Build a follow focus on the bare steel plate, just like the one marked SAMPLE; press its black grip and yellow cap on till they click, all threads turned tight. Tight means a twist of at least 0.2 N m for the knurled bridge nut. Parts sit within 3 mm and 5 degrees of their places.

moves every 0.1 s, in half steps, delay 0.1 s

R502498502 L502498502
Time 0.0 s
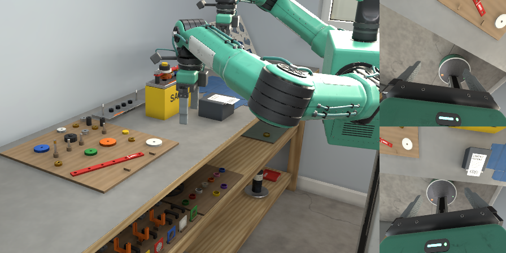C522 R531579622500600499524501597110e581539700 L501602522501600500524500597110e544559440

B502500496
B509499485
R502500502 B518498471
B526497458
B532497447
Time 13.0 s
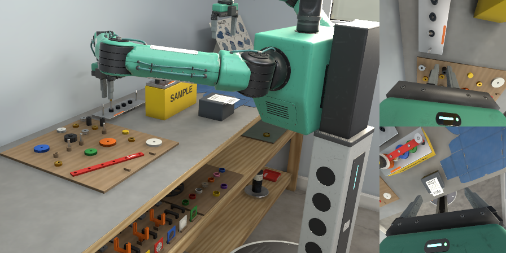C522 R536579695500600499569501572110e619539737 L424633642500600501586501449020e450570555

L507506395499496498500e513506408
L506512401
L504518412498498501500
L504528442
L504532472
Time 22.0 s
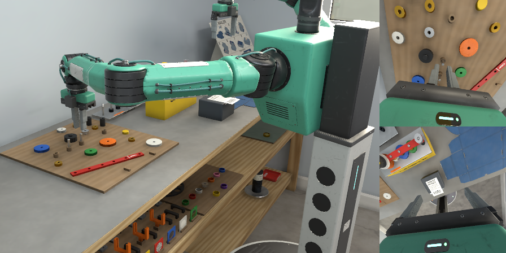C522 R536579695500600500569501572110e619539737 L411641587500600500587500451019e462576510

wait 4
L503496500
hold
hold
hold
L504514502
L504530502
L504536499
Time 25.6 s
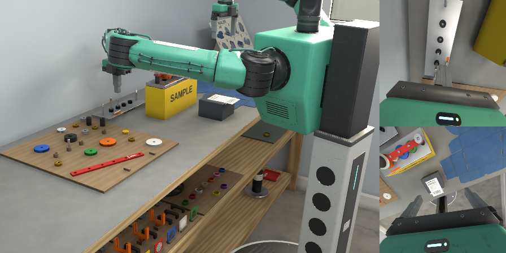C522 R536579695500600499569501572110e619539737 L430634672500600499587499451000e453571582

hold
L502498499500500500520
hold
hold
hold
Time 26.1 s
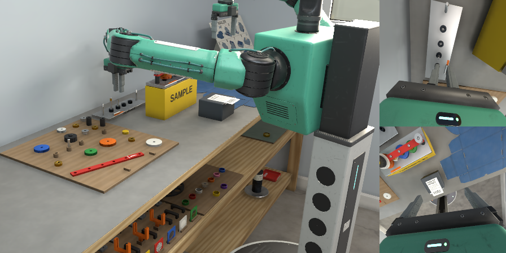C522 R536579695500600500569501572110e619539737 L431634673500600499587499451020e453571583

hold
hold
hold
hold
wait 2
L502498496
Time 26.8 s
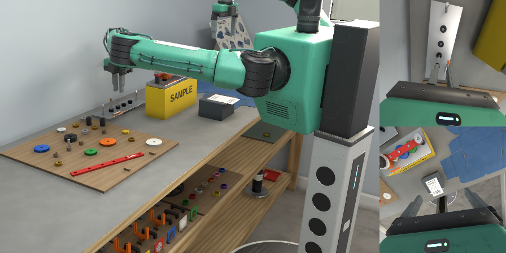C522 R536579695500600499569501572110e619539737 L431634673500600499587500451020e453571583

L501498494
hold
hold
L505506496484502509496
L508516491469502518500
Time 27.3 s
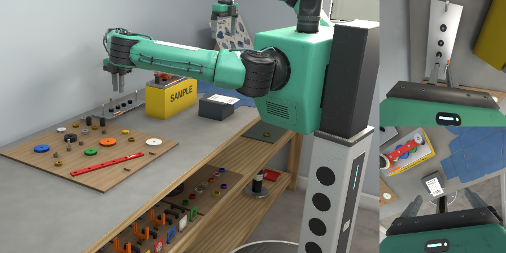C522 R536579695500600500569501572110e619539737 L430635672499600498587500451020e453571582

L512520489459502526500
L511520484452504529500
L511520484448504531500e540496590
L512520486451504531500
L512518489461504524500
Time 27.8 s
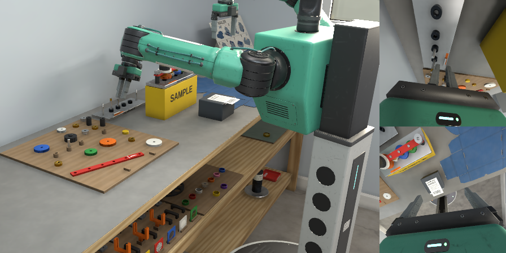C522 R536579695500600499569501572110e619538737 L433641669474587458585500448016e460569600

L508520491472502519500
L502514493486500511500
L502504496495500504500
hold
hold
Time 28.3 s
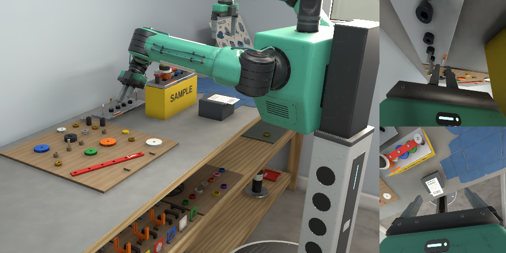C522 R536579695500600499569501572110e619538737 L434644668464574443585500447016e465572611

L500500497
hold
hold
hold
L497508490
L491520482
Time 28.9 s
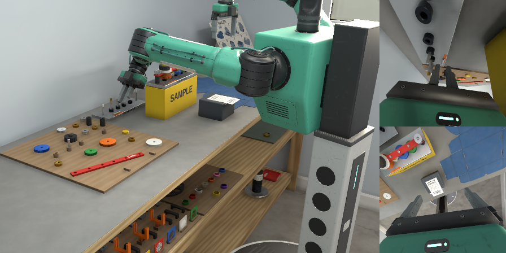C522 R536579695500600499569501572110e619538737 L434644668464574443585500447016e465572611

L488524477
L489524478
L490522480
L492518483
L494510489
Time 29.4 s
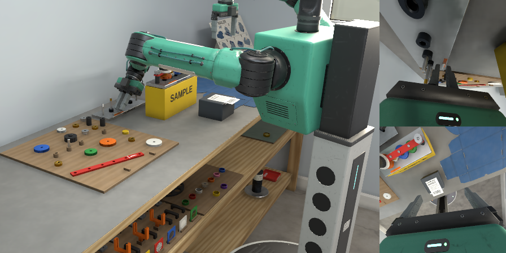C522 R536579695500600499569501572110e619538737 L431651663464574443585500447016e463575607

L498504494500500500484
hold
hold
hold
L500494497
L500472497e502484503
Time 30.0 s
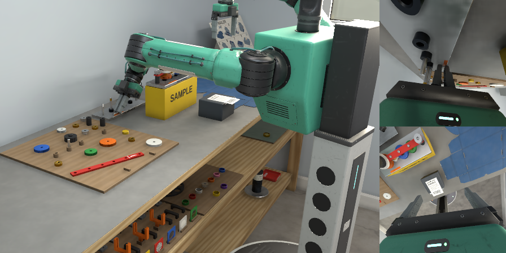C522 R536579695500600499569501572110e619538737 L430652662464574443585500447007e462576607

L502444499503500498500e499468496
L504422505513500490500e493456478
L504418512524500485500
L504438519536500478500
L504466525544500472500
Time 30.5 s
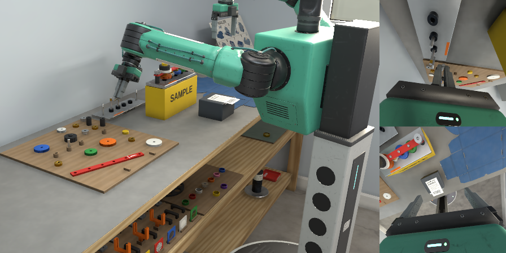C522 R536579695500600499569501572110e619539737 L430636664471584454584500447007e461567601

L503484528547500470500
L506494528549498469500
L506498528550498470500e478528444
L506500528548500471500e482532449
L506498528550500470500e483540453
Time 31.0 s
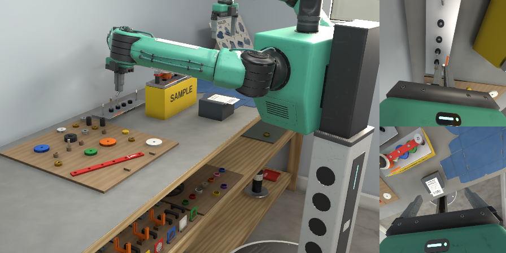C522 R536579695500600499569501572110e619539737 L431633672498600496585500447007e454569584

L506498528549500469500e487546452
L506496528549500469500e491546457
L506498528548498471500
L504498529548498471500
L505504526548500471500
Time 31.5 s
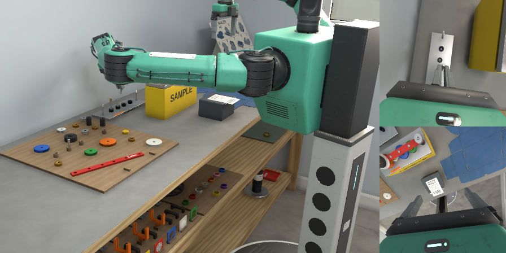C522 R536579695500600499569501572110e619539737 L432633680525588540585500448007e450580570

L504522522541500475500
L503536518533498480500
L504542509519498488500
L503540500
L504522499
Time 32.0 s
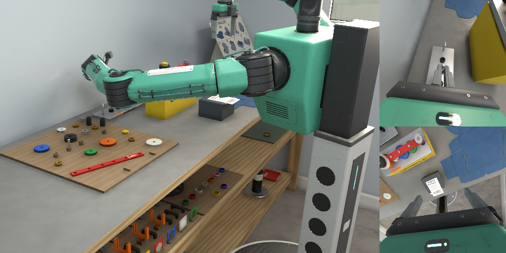C522 R536579695500600499569501572110e619539737 L433641685539567563586500448007e451597565

L503506500
L503500500
hold
hold
hold
L504500499e501496504
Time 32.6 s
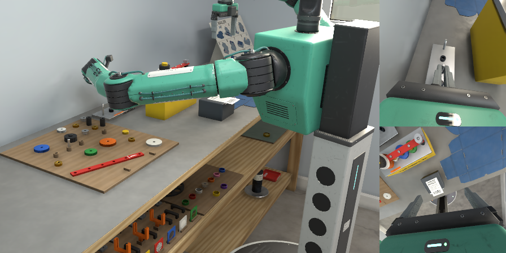C522 R536579695500600500569501572110e619539737 L433643685539567563586500448007e452599565

L506504501
L506506501
L504508499
L503508500
L502506499
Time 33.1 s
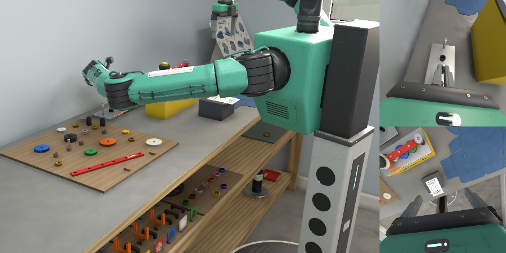C522 R536579695500600500569501572110e619539737 L433645685539567563586500448007e452599565

L502506499
L502506499
L502508499
L502506499
L502504499
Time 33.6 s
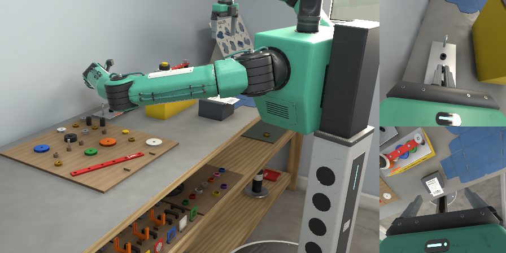C522 R536579695500600500569501572110e619539737 L433648685539567563586500448007e452600566

L502504499
L503504498
L503502498
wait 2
L502500499
L502498499500500500510
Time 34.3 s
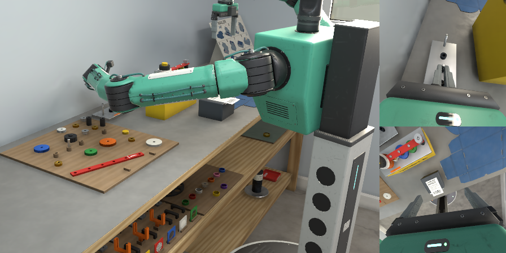C522 R536579695500600500569501572110e619539737 L433649685539567564586500448007e452601566

hold
hold
L504496499
L504492499498500501500
L502472499495500504500
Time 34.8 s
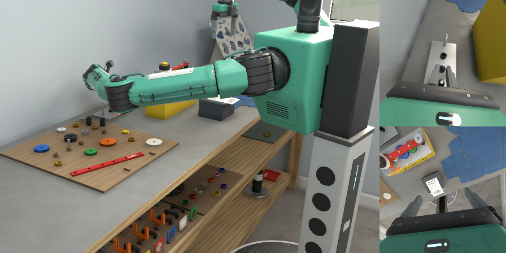C522 R536579695500600500569501572110e619539737 L433649685539567564586500448017e452601566

L501448494492500506503
L496428478486500508500e490442497
L492424456480500513500
L481440424475500516500
L474466395472500516500
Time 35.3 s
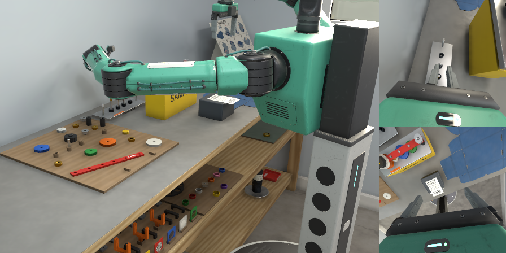C522 R536579695500600499569501572110e619539737 L431633678532578554586501449020e450590563

L469484381470498517500e499460438
L466492378470498517500e503464438
L469496378472500516500e506474441
L471498377474500515500e509478438
L469500378475498514500
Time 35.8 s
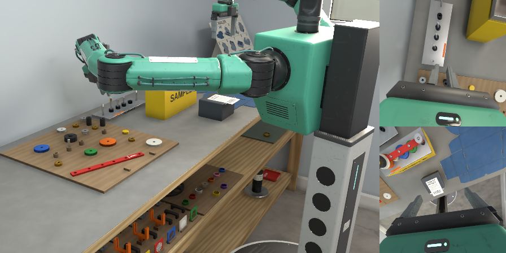C522 R536579695500600499570501572110e619539737 L422630645518593532586501450020e451579544

L469500378477500512500
L469504378478500511500
L469506378480500510500
L470508380483500508500e522496439
L470508383486500508500
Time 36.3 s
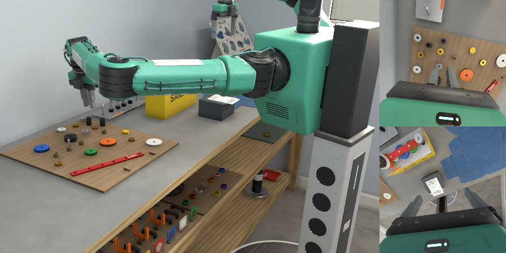C522 R536579695500600499569501572110e619539737 L413631612507599513587500450020e455577525

L471510382486500508500
L472512386488500507500
L476516398489500506500
L479522416491500504500
L488528444492500503500
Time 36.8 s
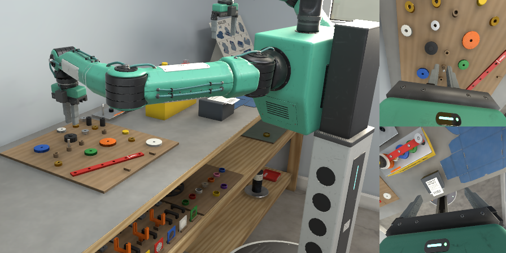C522 R536579695500600500569501572110e619539737 L405635581501600502587500450020e463578508

L494530472
L500520490
hold
L503498500
hold
hold
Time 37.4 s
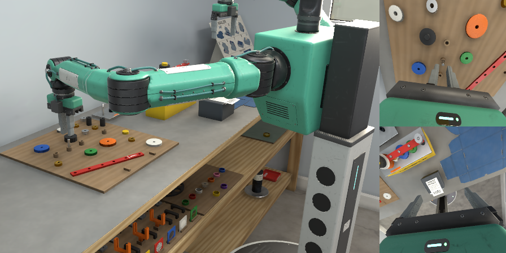C522 R536579695500600500569501572110e619539737 L403641575501600500587499450020e465580505

hold
hold
hold
L504496502
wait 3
L504514499
L506530501
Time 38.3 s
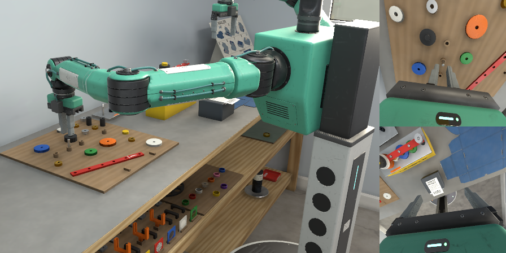C522 R536579695500600500569501572110e619539737 L403641576501600500587500450020e465580505

L506534501
L504528499
L503516500
L503504500501500502480
L503498500
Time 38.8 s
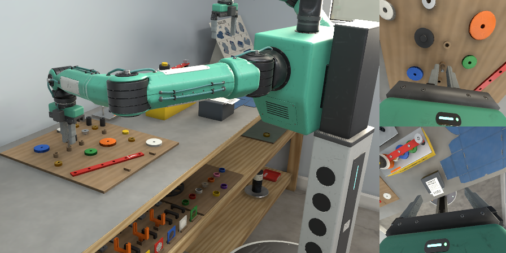C522 R536579695500600500569501572110e619539737 L404649576501600500587499450020e464581506

hold
hold
L503494500
L503480500
L504464502
Re497500500 L510450520e492484513
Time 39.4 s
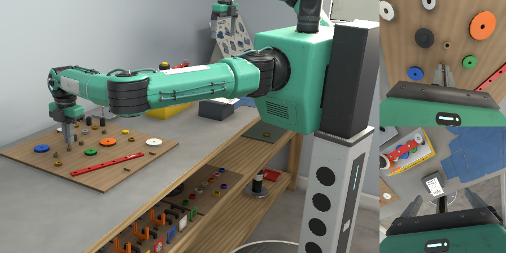C522 R536579695500600500569501572110e619539737 L404648576500600500587500450006e465581505

L516444545
L525456581
L535474606
L537486617
L537490617
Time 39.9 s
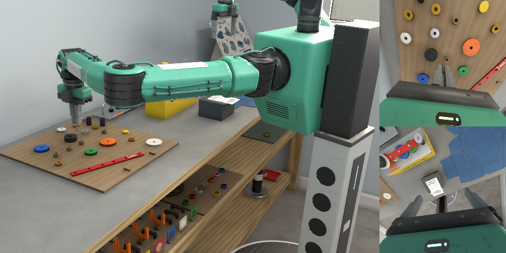C522 R536579695500600500570501572110e619539737 L409637592500600500587500450006e460578514

L537490617500500500500e469486588
L537492617
L537490620
L537492617
L537492617e486494605
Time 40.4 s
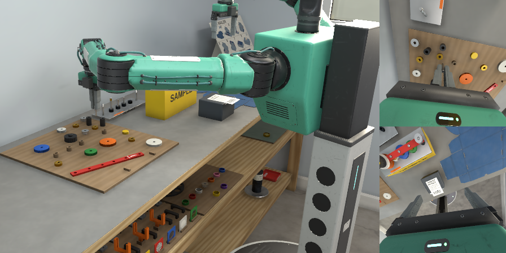C522 R536579695500600500569500572110e619539737 L418635625500600500587500451006e452576538

L537492617e491492612
L537492617e498496611
L537494617e505500614
L537494617e512504616
L537496617e520502617
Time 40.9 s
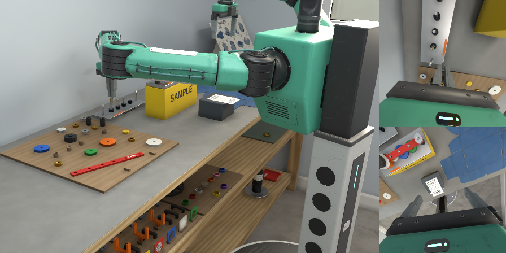C522 R536579695500600500569500572110e619538737 L428634658500600499587500451006e450574567

L537500617e530500620
L537504612
L532514596
L524528572
L513536540
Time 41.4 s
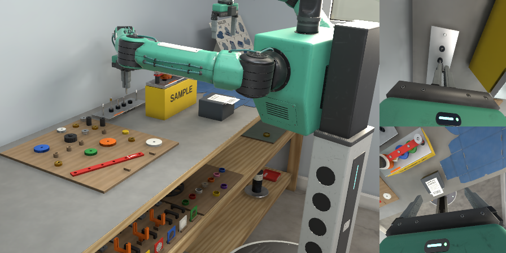C522 R536579695500600499569501572110e619539737 L437635689500600499587500451006e458576598

L505536516
L502524503502500499500
L502508499
L500500497
hold
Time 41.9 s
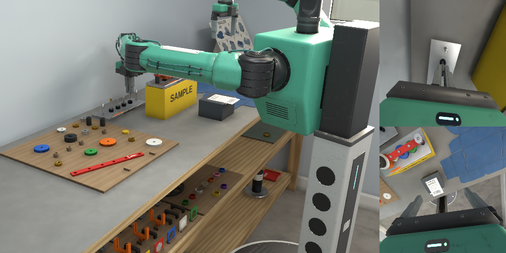C522 R536579695500600500569501572110e619539737 L439643695500600500587500450006e461580604

hold
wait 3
L499498496
hold
L502498496
hold
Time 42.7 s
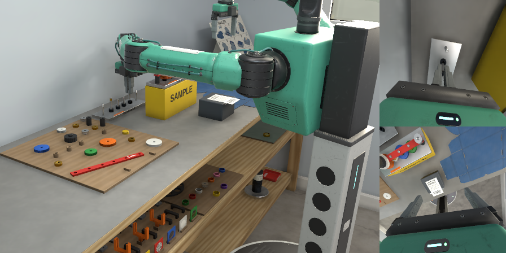C522 R536579695500600499569501572110e619539737 L438643695500600500587500451006e461581604

hold
hold
L503502500
L506506501
L504508499
L502508499
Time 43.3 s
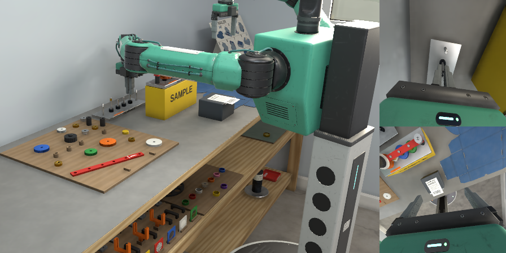C522 R536579695500600499569501572110e619539737 L439644695500600500587500450006e461581604

L502508499
L502506499
L503506498
L503506498
L502508499e506498511
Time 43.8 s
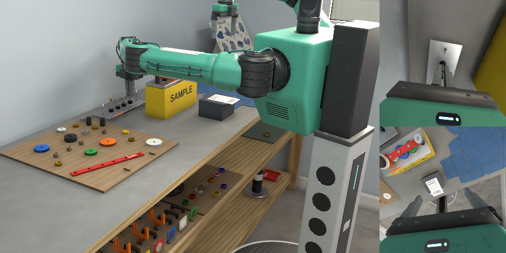C522 R536579695500600499569501572110e619539737 L439647695500600500587500451006e461582605

L502508499e506502508
L503504498
hold
hold
hold
L500500497
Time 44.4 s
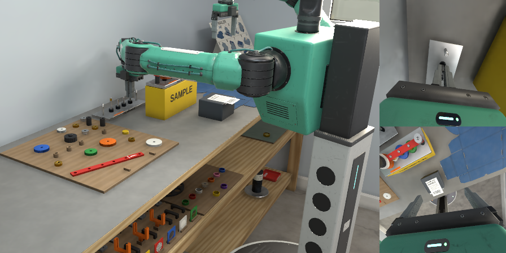C522 R536579695500600499569501572110e619539737 L439648695500600500587500451006e461582605

L500498497500500500510
hold
L503496498
hold
L502494499
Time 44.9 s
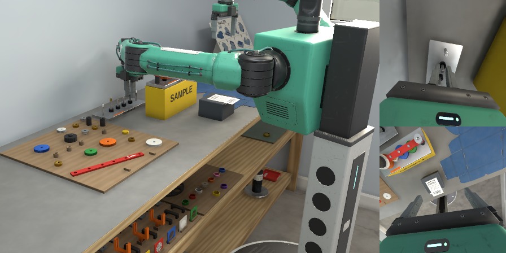C522 R536579695500600499569501572110e619539737 L439648695500600500587500450016e461582605

L500480497
L501464494
L500444477
L499436451500500500540
L495448414500500500540e467470415
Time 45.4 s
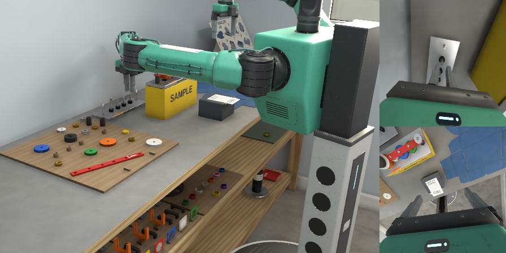C522 R536579696500600499569501572110e619539737 L439639692500600500587500451016e460579602

L494470382500500500540e461478384
L494486368500500500522e465494376
L494498368e476500374
L492504369e485504379
L494508368e493508378
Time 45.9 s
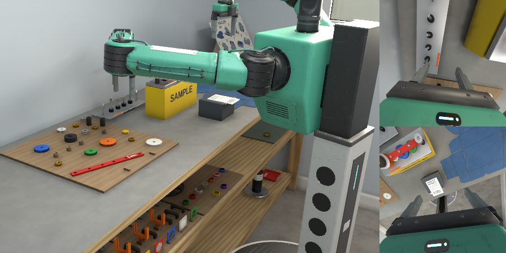C522 R536579695500600499569501572110e619538737 L437633660499600501587501451068e451574570

L494512368e502512379
L494514368e511508382
L494516368
L495516369
L493516370
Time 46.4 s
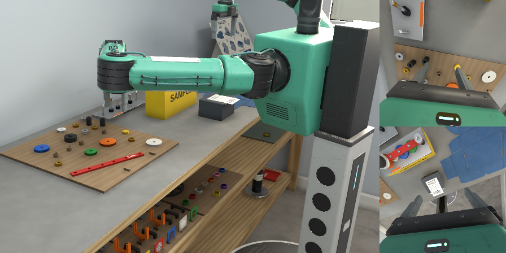C522 R536579695500600499570501572110e619539737 L435637624500600501587501451068e453576535

L494520372
L495524386e542508409
L497530405
L500534440
L500536470
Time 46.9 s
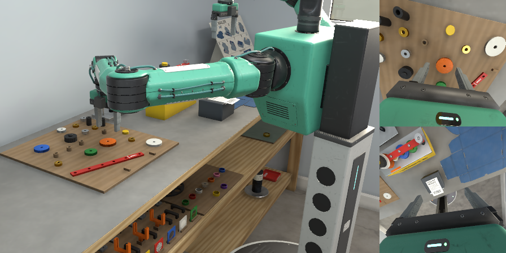C522 R536579695500600500570501572110e619538737 L433644593500600501587500451068e464579507

L500522487498500501500
L502506496
hold
hold
hold
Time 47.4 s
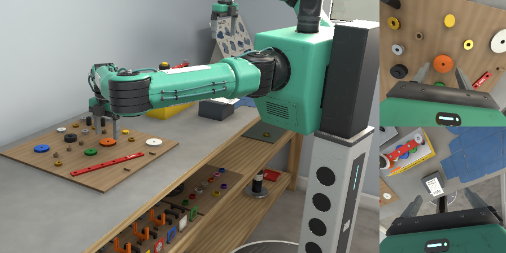C522 R536579695500600500569501572110e619539737 L433649590500600500587500451068e466581504

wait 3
L502498503
hold
L504498502
hold
hold
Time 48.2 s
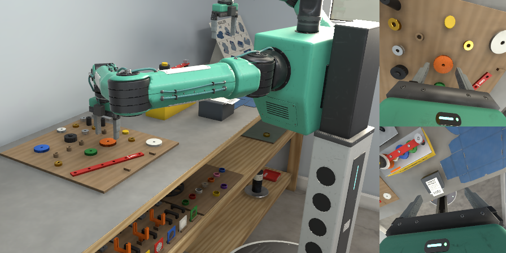C522 R536579695500600500569501572110e619539737 L433649591500600500587500451068e465581504

L504510499
L506524498
L504528499
L502524499
L502514499
